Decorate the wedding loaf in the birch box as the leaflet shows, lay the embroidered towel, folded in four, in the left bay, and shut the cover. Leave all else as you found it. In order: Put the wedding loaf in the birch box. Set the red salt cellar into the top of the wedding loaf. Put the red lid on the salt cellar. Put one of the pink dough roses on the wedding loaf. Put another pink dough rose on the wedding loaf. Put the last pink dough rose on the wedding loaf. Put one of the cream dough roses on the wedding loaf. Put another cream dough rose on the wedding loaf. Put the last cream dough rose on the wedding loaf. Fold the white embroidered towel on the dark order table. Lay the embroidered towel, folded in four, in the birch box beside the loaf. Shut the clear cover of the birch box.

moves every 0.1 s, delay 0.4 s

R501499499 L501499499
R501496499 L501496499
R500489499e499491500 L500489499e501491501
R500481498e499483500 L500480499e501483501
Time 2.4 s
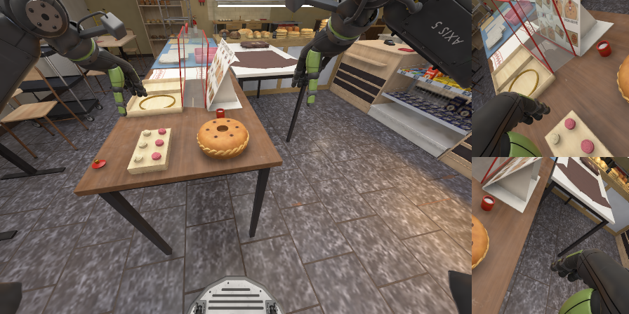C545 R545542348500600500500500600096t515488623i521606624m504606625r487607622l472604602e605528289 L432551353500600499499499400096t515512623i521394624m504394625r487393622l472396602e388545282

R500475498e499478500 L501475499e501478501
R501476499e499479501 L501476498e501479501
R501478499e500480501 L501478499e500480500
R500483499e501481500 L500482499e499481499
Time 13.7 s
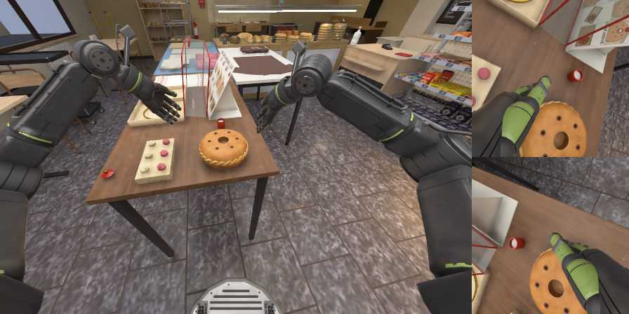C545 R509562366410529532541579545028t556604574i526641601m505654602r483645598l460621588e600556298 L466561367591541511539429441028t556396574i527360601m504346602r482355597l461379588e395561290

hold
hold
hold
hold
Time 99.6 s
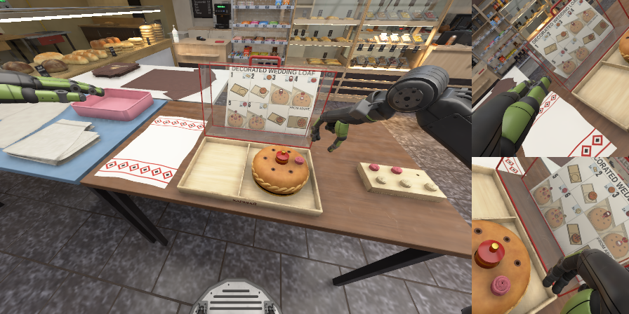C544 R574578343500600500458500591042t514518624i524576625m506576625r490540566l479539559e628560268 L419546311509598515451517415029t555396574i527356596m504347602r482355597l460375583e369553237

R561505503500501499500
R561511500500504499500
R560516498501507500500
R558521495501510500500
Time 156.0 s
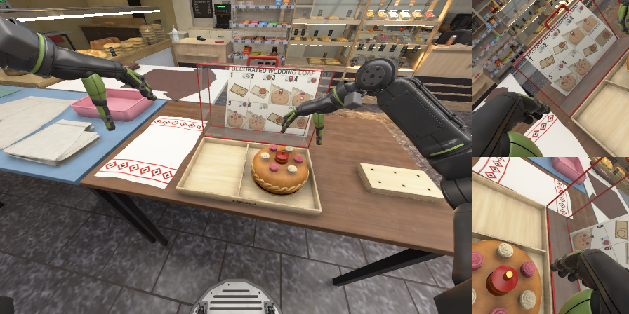C545 R556579352500600500419500558096t516488623i522605624m504606625r487607621l472601604e616563285 L443547331509598515451517415096t516512623i521394624m504393625r488393622l471395602e380554272

L497500499 B502529490
B503539487
B504547484
B504553482
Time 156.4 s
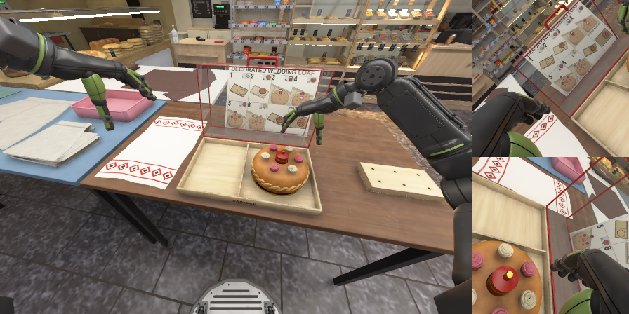C544 R556579352499600500419500558096t516488623i522605624m504606625r487607621l472601604e615563285 L443546331508599515451517415096t515512623i521394624m504393625r488393622l472395602e379554271

B504557481
B505560480
B506562479
B506563478
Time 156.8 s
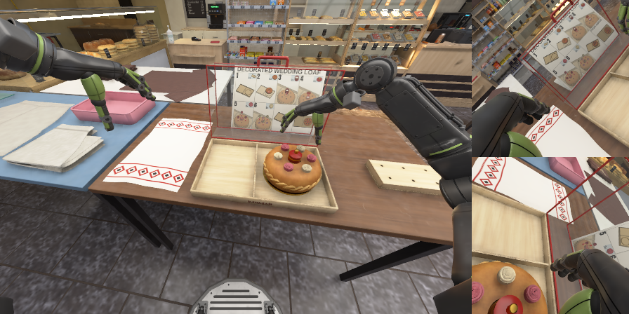C544 R555579352500600500419500558096t516488623i522605624m504606625r487607621l472601604e618563286 L443547331509598515451517415096t515512623i521394624m504393625r488393622l472395602e381554270

B505562479
B504558480
B504553482
B504547484
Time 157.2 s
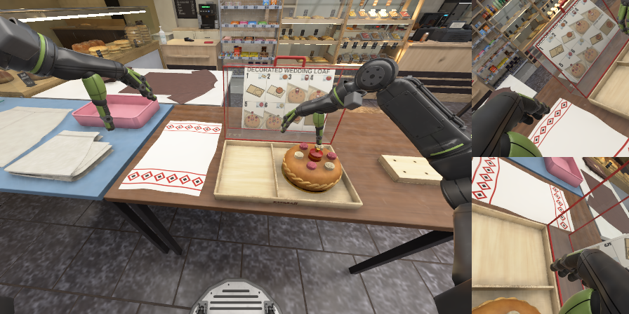C544 R556579352500600500419500558096t516488623i522605624m504606625r487607621l472601604e619563286 L443546331509598515451517415096t515513623i521394624m504393625r488393622l472395602e382554271

B503540486
B502531489
B502521493
B501511497
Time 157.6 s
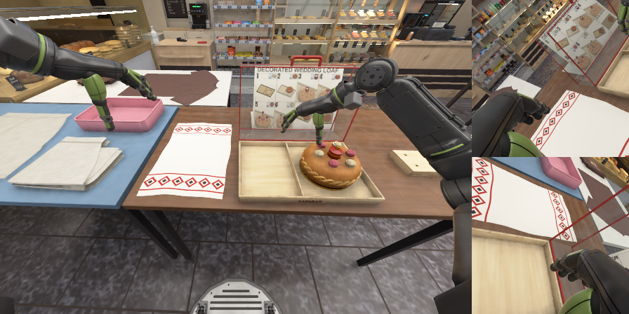C544 R556579352500600500419500558096t516488623i522605624m504606625r487607621l472601604e617563285 L443547331509598515451517415096t515513623i521394624m504393625r488393622l472395602e381554272

hold
hold
hold
hold
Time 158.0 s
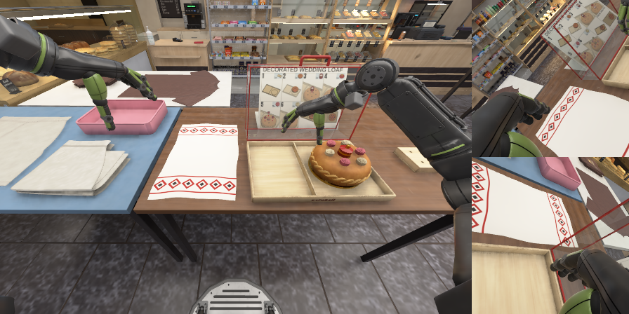C545 R557579352500600500419500558096t516488623i522605624m504606625r487607621l472601604e618563285 L444547331509598515451517415096t515513623i521394624m504393625r488393622l472395602e382554272

hold
hold
hold
hold
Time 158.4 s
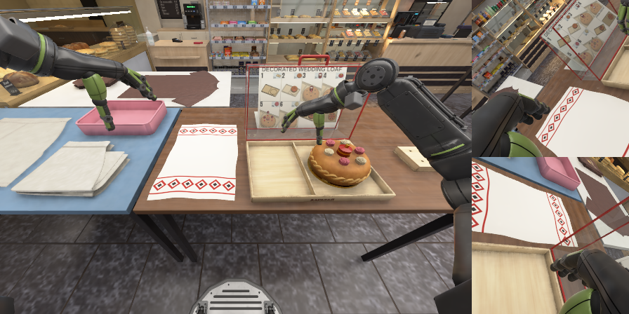C544 R556579352499600500419500558096t516488623i522605624m504606625r487607621l472601604e615563285 L443546331508599515450517415096t515513623i521394624m504393625r488393622l472395602e379554272

hold
hold
hold
hold
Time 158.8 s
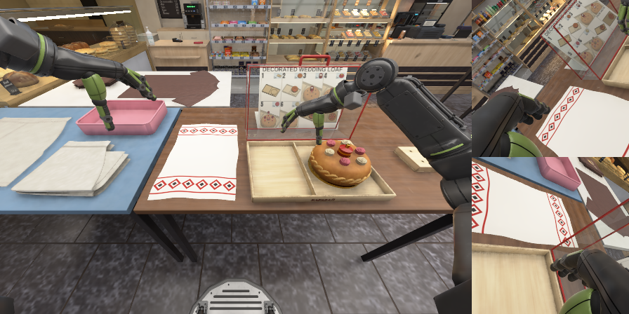C545 R556579352500600500419500558096t516488623i522605624m504606625r487607621l472601604e616563285 L443547331509598515451517415096t515513623i521394624m504393625r488393622l472395602e380554272

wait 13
R489501503500504500500t499506501i499496501m500497500r500496500l500496502 L499507507499499500500t500497501i500503501m500504500r500503500l500502501
R476504508500508500500t499516501i499484501m500488500r500487500l500489505 L499516516498497501500t500488501i500512501m500513500r500512500l501509505
R463507513500511500500l500489505 L498526526498496501500m500513500
R455508517501514500500t500512500i500488500m500489500r500488500l500495502 L497532533498495501500t500487500i500512500m499513500r500511500
R450509518501517500500m500490500r500494500l500497501 L496536537497495502500t500495500i500502500m499501500r500506500l500505502
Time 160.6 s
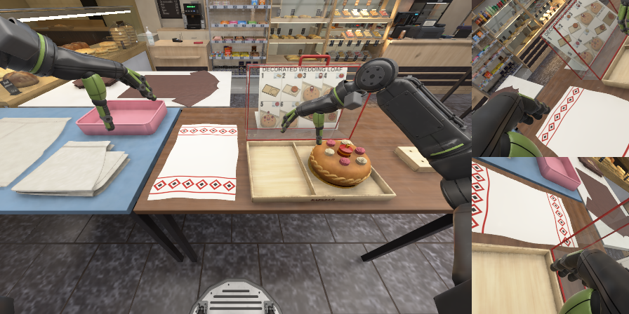C544 R556579352500600500419500559096t516488623i522605624m504606625r487607621l472601604e616563285 L443547331509598515451517415096t515512623i521394624m504393625r488393622l472395602e380554272

R449509518501518500500t500504500i500497500m500495500r500494500 L496537538497494502500t500490501i500505500m500504500r500508500l500507503
R448509519501517500500t500502500m500495500r500496500 L497537538497494502500t500495500i500505500m500505500r500503500l500502501
R448509519501517500500t500505500i500498500m500501500 L498538538497494502500i500504500m500505500r500504500l500504501
R448510518501517500500t500501500m500498500e453495521 L498538538497494502500t500497500i500502500m500501500
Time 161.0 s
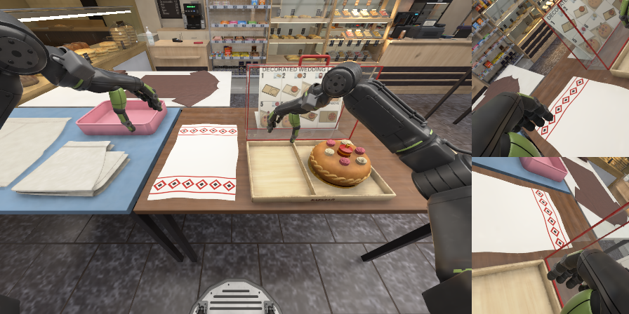C545 R539582358500600500431500573071t515505624i521589625m504593625r487592621l473590609e608564292 L442559344506599511456513411075t515498624i521408625m504408625r488407622l472404607e381558274

R450509518501517500500 L497536536497494502500t501484499i500509500m500504500
R456507516501516500500t500498500 L498531532498495502500t500501500i500501500m500502500
R463507513501513500500 L499526527498495501500t500504500
R473505509501510500500i500501500 L500519520499496501500
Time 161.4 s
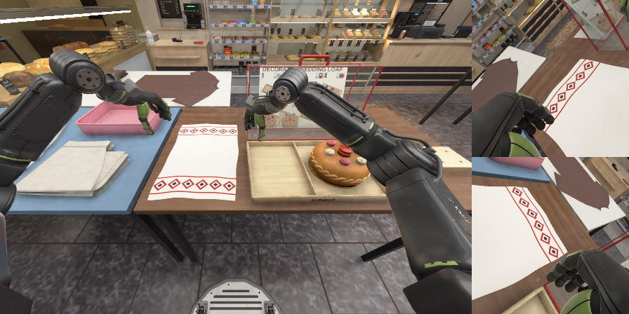C545 R519586366500600500449500586064t515508624i521586625m504588626r488588621l473587610e590564303 L441573358503600506463507408065t515492624i521413625m504412625r488412622l472409609e387563281

R482503506501507501500 L500512513500498501500
R492501503 L501505506
L501500501
hold
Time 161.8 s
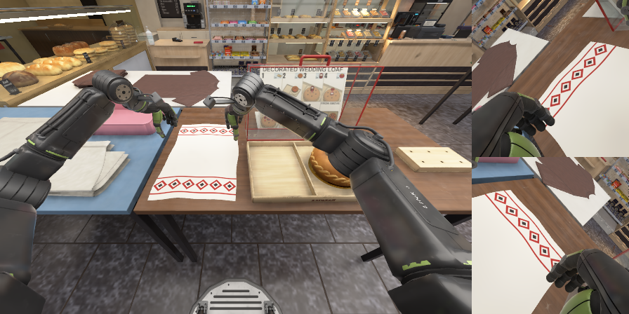C545 R498591374500600500472500596064t515508624i521586625m504587626r488587621l473587610e570562309 L440589373501600501471501404061t515491625i521415626m504414625r488413622l472411609e394567288

hold
hold
hold
R501505499 L501505498500499500500
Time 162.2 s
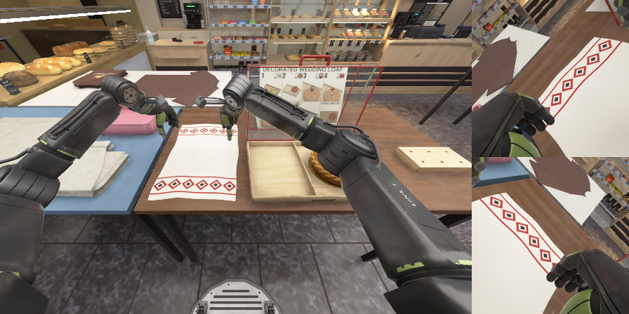C545 R495592375500600501476499597064t515508624i521587625m504587626r488587621l473587610e564562310 L440592376500600501472501404063t515492625i521414625m504414625r488413622l472411609e397569290

R501516499 L503517497
R501528499500499500500 L504529496500498500500
R502537499501498500500 L504537496
R502540499501497500500 L505539495500498500500
R502538499 L505538495500498500500
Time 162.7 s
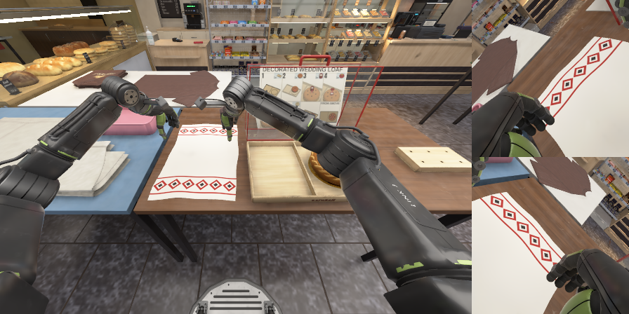C545 R494594375500600501476499597064t515508624i521587625m504587626r488587621l473587610e564562310 L440594376500600501472502404063t515492625i521414625m504414625r488413622l472411609e396569290

R502532499500498500500 L504532496500498500500
R502526499 L503525496500498500500
R501517499 L503516497
R500508498 L502508498
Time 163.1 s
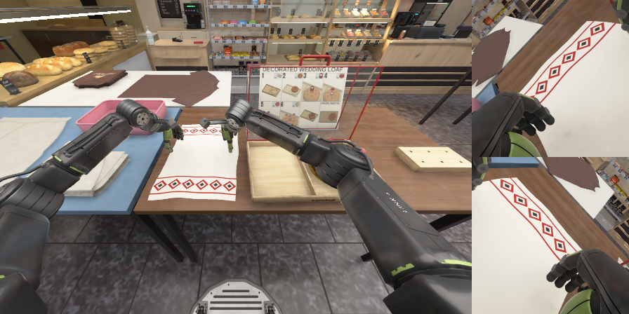C545 R495610375500600502473498596064t515508624i521587625m504587626r488587621l473587610e566571309 L441610375501600501475501403063t515492625i521414625m504414625r488413622l472411609e395576287

R501507498 L501506499
R501506499
R501505500t502499501 L500505499t502501500
L500505499t503500500
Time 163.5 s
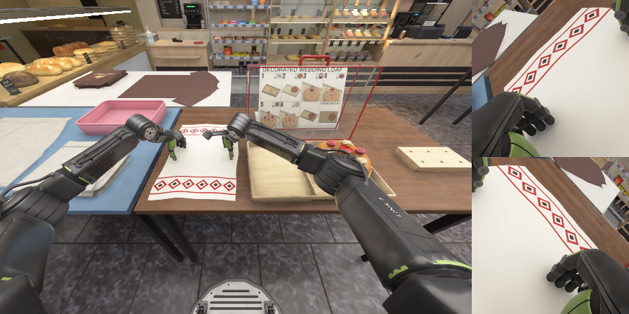C544 R495618376500600502472498596064t514507624i521587625m504586625r488587621l473587610e566577308 L442618374501600502477502403063t514492624i521414625m504414625r488413622l472411609e396581285

hold
Rm499500500
Rt503500500 Lt504500501
Rt501504500i500495500m500495500r500495500l500499499 Lt502494500i500505500m500505500r500504500l500506500
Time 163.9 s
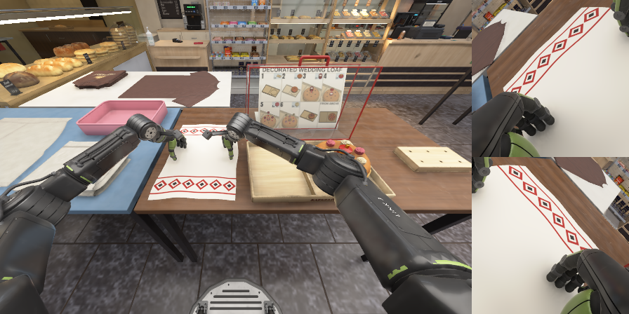C544 R495618376500600501472499596064t514507624i521587625m504586625r488587621l473587610e565577308 L442619375501600501477501403064t513493624i521414625m504414625r488413622l472411609e396581286

hold
Rt501505500i500495500m500495500r500495500 Lm500505500r500505500l500505500
Ri500495500m500495500r500495500l499502499 Lt501494500i500505500m500505500r500505500l500506500
R502505499i500495500m500495500r500495500l499503498 Li500505500m500505500r500505500l500506500
Rt502501500i500495500m500495500r500495500l499506498 Lt501494501i500505500m500505500r500505500l500506500
Ri500495500m500495500r500495500l499508498 Li500505500m500505500r500505500l500506500
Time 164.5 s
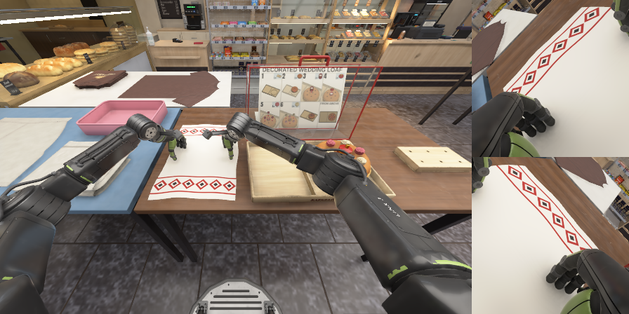C544 R495618376500600501471499596061t514507624i521583625m504583625r488584621l473584611e565577308 L442619375501600501477501403060t514492624i521417625m504417625r488416622l472416609e396581286

Ri500495500m500495500r500495500 Lt502494500i500505500m500505500r500505500l500506500
Ri500495500m500495500r500495500 Lt502494500i500505500m500505500r500506500l500506500
Ri500495500m500495500r500495500 Lt502499500i500506500m500505500r500506500l500505500
Ri500495500m500495500r500495500 Lm500505500r500506500l500505500
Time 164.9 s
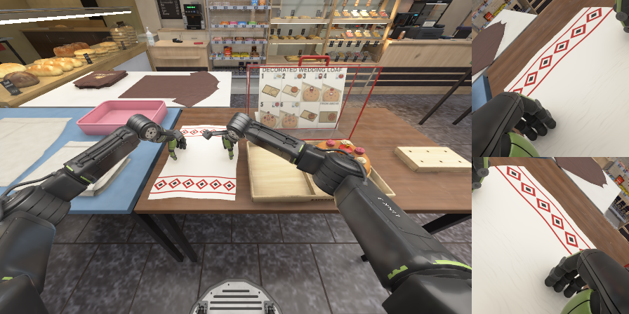C544 R495618376500600501471499596055t514508624i521578625m504579625r488578621l474583611e565577308 L442619375501600501477501403054t513491624i521421626m504423625r488422622l472423609e396581286

Ri500494500m500495500r500495500 Li500506499m500504500r500506500l500505500
Ri500494500m500495500r500495500 Li500506499m500505500r500506500l500505500
Ri500494500m500495500r500495500 Li499506500m500505500r500506500l501505500
Ri500494500m500495500r500495500 Lr500506500l501505500
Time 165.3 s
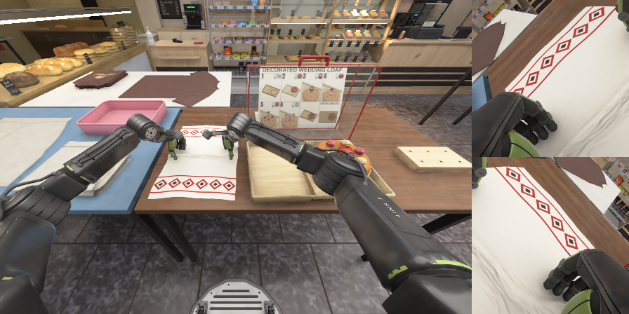C544 R495618376500600502471498596051t514507624i521573626m504573625r488572621l472590609e565577308 L442619375501600501477501403048t514490624i521426626m504429625r488429622l472430609e396581286

Ri500494500m500495500r500495500 Li500504500m500505500r500506500l500505500
Ri500493500m500495500r500495500 Li500506500m500505500r500506500l500505500
Ri500493499m500495500r500495500 Lm500505500r500506500l500505500
Rm500495500r500495500 Li500506500m500505500r500506499l500505500
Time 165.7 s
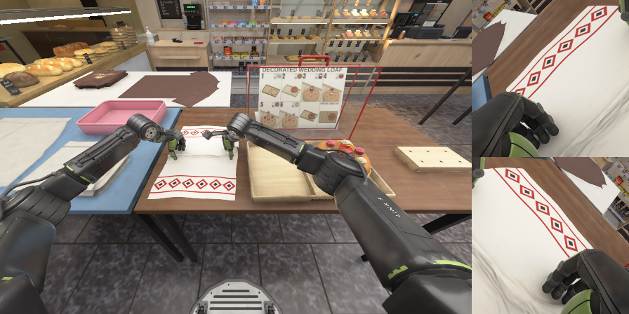C544 R495618376499600502471498596046t514507624i521567626m504567625r488566621l472590609e565577308 L442619375501600501477501403041t514490624i521433625m504435625r488436622l472436609e396581286

R502505498499500499500i500498499m500495500r500495500 Li500506499m500505500r500506499l500505500
Rm500495500r500495500 Li500507499m500505500r500506500l500505500
Rm500495500r500495500 Li500506500m500505500l500505500
Rm500495500r500495500 Li500505500m500505500r500504500
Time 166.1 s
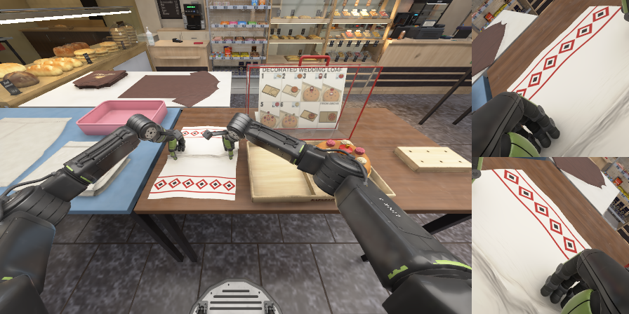C544 R494618376499600502471497596040t514507624i521562626m504561625r488560622l472590609e565577308 L442618375501600501477502403037t513491624i521437626m504440625r488443622l472442609e396581286

Rm500495500r500495500 Li500505500m500505500
Rm500495500r500495500 Li500506499m500505500
Rm500495500 Li500506499m500504500
Rm500495500 Li499506499
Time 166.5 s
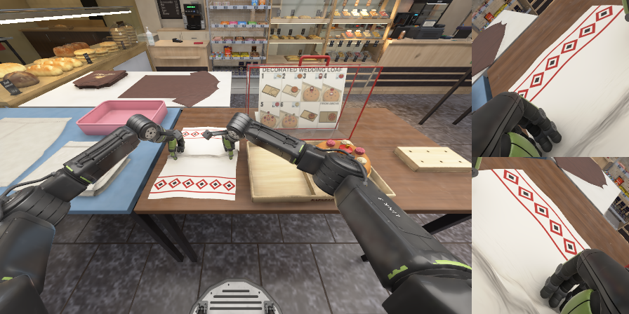C544 R495618376500600502471498596035t514508624i521560625m504556625r488554622l472590609e565577308 L442619375501600501477502403031t514490624i521443625m504446625r488450622l472449609e396581286

Rt501519499i500494499m500498499r500502500
Rt502533495i499487496m500495497l500499500 Lt502482499m500501499
Rt504543490i499482493m501492495r500501500l500498501 Lt503468495i499508496m500505497
Rt504535489i499484494m501490496r500498500 Lt504456489i499515493m501508496
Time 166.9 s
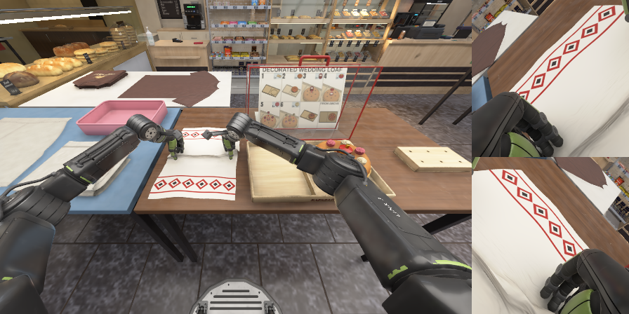C544 R494618376500600502471498596032t514508624i521560625m504550625r488548622l472591609e565577308 L442619375501600502477502403025t514490624i522449625m504452625r488453622l472450609e396581286

Ri499488495l500498501 Lt505461487i498516492m501508496
Rt502522491i499487495
Rt502524490i498485494l501500500 Lt504469488i499514492
Rt502524490i498484494 Lt504468487
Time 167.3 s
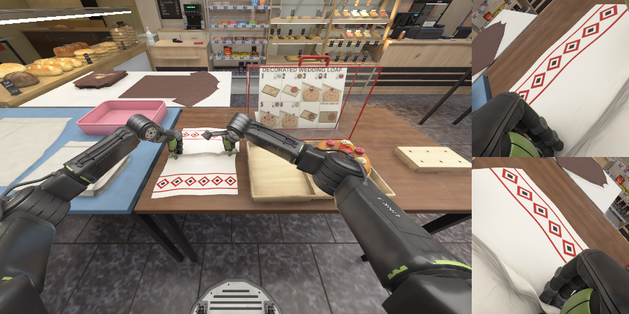C544 R495619376500600501471499596006t515528623i520551623m504546624r488549622l472590609e565577308 L442619375501600501477501403017t514486624i521453625m504454624r488453622l472451609e396581286

Lt504468487
Rt502526489i499483492 Lt504468487
Ri499483492
hold
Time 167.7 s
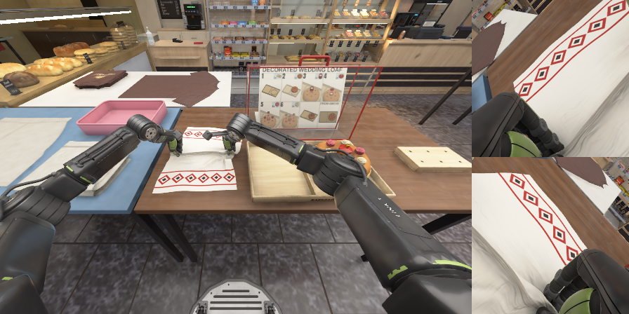C544 R495619376500600502471498596000t516534621i519548623m504543623r488547622l472588610e565577308 L442619375501600501477501403000t515470623i521457623m504456624r488453622l472451609e396581286

R502500499500500500500t502527488i498482491 L500500500
R502489501503501501500 L499489502503500500500
R503475504506501502500t502528488 L499475505506501499500
R503462504508501502500 L499461507508501498500
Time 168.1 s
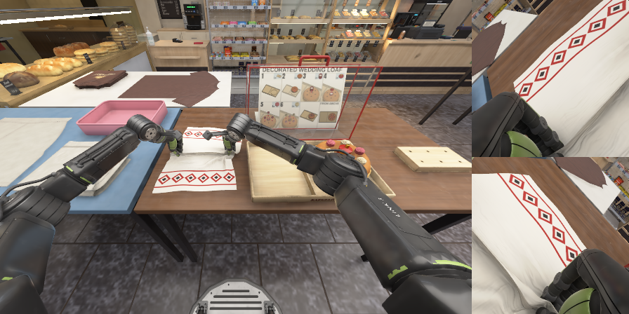C544 R495619376500600502471498596000t517534622i520547624m504542624r488547622l473588609e565577308 L442619375501600501477501403000t515468623i521455624m504455624r488453622l472451609e396581286

R503456505508501502500 L499455507509501498500
R503456509509501503500 L499455509510501498500
R503458513510501503500t502528487e502484503 L498457514510501498500
R503459518510501503500e500482503 L498459519510501498500
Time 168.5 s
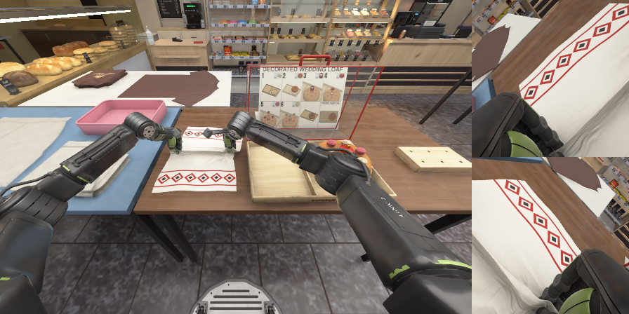C545 R495614377499600506472494596000t517534622i521547624m504542624r488547622l473588609e567575307 L442614375501600505477505403000t515468623i521455624m504455624r488453622l472451609e395580285

R503460523511500503500 L499460523511501498500
R503462527511500503500 L499462527512500497500
R502464529512500503500 L499463530512500497500
R502464530512500503500 L499464531512500498500
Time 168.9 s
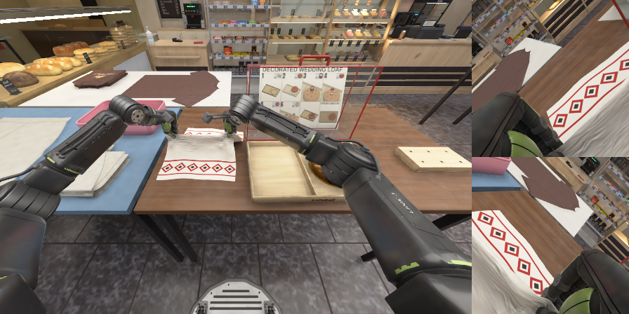C545 R496598380495598517474482595000t517534623i521547625m503543624r488547622l473588609e569569309 L442598380504598517476518405000t515468623i521455624m504455624r488453622l472451609e394575286

R503466530512500503500 L499465530512500498500
R503467529511500503500 L499466529511499497500
R503471526510500503500 L499470526510499498500
R502477520508500502500 L499477520508500499500
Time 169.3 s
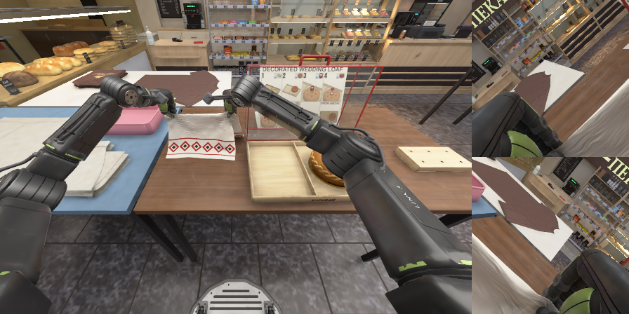C545 R496580393491593535475464590000t517534623i521547625m503543624r488547622l473588609e566563310 L441580393510593534476536410000t515468623i521455624m504455624r488453622l472451609e399571291

R502485513506500502500 L499484513506500499500
R503491506 L499492505
L500497500
hold
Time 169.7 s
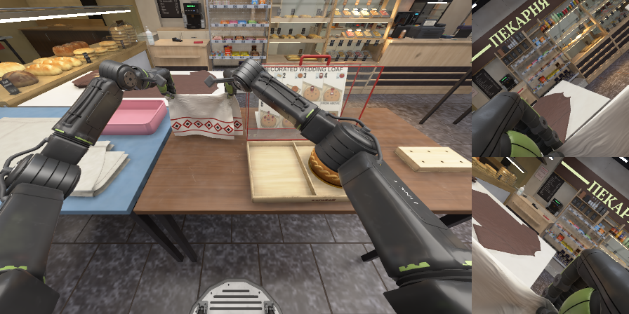C545 R496566406487587548477450583000t517534622i521547625m503543624r488547622l473588609e561557310 L441566406513587548478550416000t516468623i521455624m504455624r488453622l472451609e406567297

hold
L500500499
hold
hold
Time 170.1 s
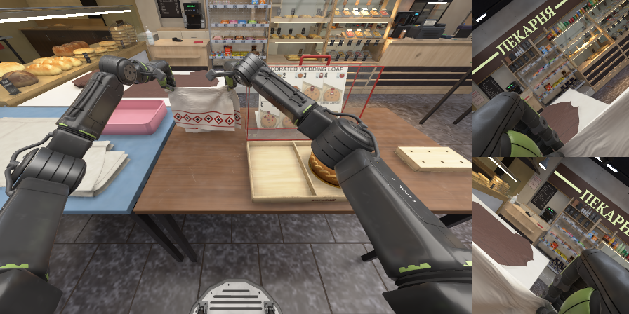C545 R496562410485584553478445581000t517534622i521547625m503543624r488547622l473588609e559556310 L441562410514584553479554419000t516468623i521455624m504455624r488453622l472451609e408565298

hold
hold
hold
hold
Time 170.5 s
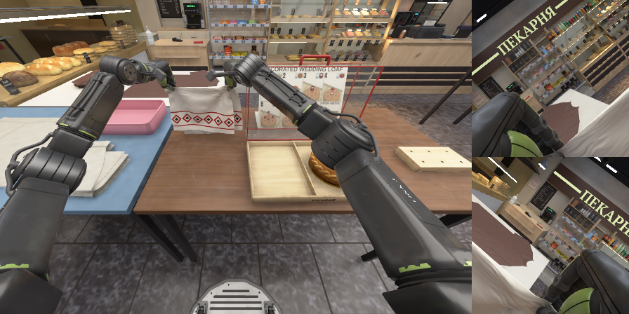C545 R496562410485584553478445581000t517534622i521547625m503543624r488547622l473588609e559556310 L441562410514584553479555419000t516468623i521455624m504455624r488453622l472451609e408565299

hold
hold
hold
R501512493499500499500 L499511493499500501500e494504496
